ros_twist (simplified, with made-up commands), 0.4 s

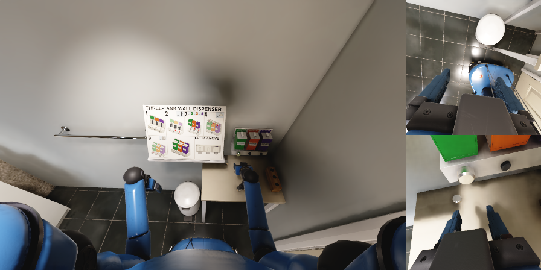R 571 -226 127, 70 0 -72, 0 -100 0, 54. L 383 300 166, 10 0 -99, 0 -100 0, 94. Base. Camera 110 2 925, 67 2 -74, 3 -100 0

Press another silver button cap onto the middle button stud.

right_twist: {linear: {x: -0.097, y: -0.003, z: -0.074}, angular: {x: 0.01, y: 0.72, z: 0.00}}
right_gripper: {position: 0.054}
left_twist: {linear: {x: 0.000, y: 0.000, z: 0.000}, angular: {x: 0.00, y: 0.00, z: 0.00}}
left_gripper: {position: 0.094}
cmd_vel: {linear: {x: 0.000, y: 0.000}, angular: {z: 0.000}}
